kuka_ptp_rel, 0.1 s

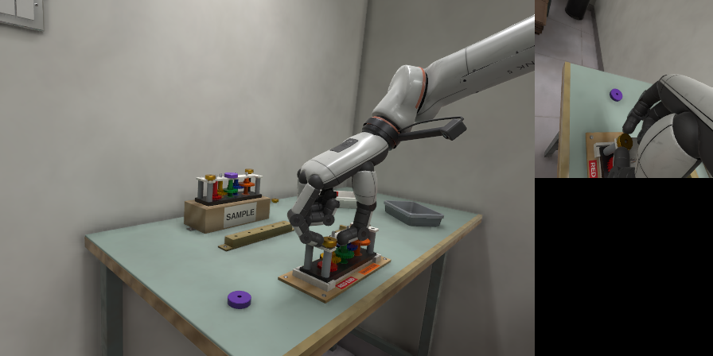R joints -27 -3 114 21 70 -106, 399 325 874, 0 1 -100, -9 100 1, 12, tips 24 44 154, 25 90 156, 9 63 102, -14 58 91, -30 57 82. Torso joints 302. Base. Camera -83 515 1065, 97 -16 -17, -15 -99 7

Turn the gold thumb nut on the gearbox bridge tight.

GRIP(13.2)
SET_thumb({thumb_x -5.5, thumb_y 1.7, thumb_z 0.0})
SET_index({index_x 5.5, index_y -1.4, index_z 0.1})
